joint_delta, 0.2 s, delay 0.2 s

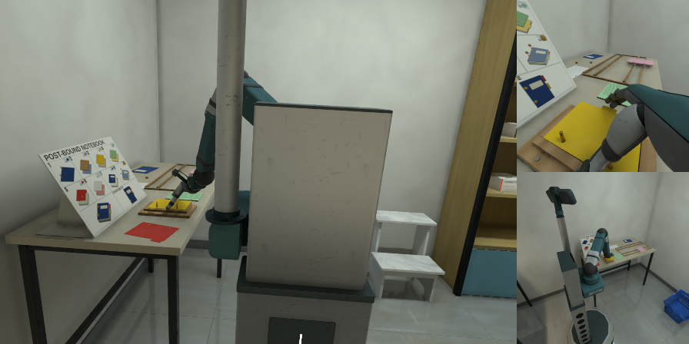R joints -45 51 108 -33 52, 478 473 36, -4 63 -77, 99 11 4, 96, tips 15 -21 119, 21 112 120, 4 113 121. Torso joints 637. Base. Camera -679 85 477, 97 4 -25, 5 -100 6

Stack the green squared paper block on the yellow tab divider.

R501474508518500500t500502501i500499501m500500500 B500500500
